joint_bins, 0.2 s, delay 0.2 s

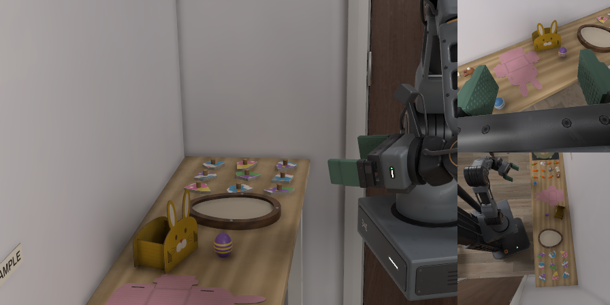R joints -74 17 118 -64 103 -44, 303 249 295, 72 -68 -14, -67 -74 7, 94. Torso joints 481. Base. Camera 642 1330 690, -13 -94 -32, -99 14 -3

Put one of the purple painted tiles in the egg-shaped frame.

129 129 127 127 127 127 255 128 127 128 129
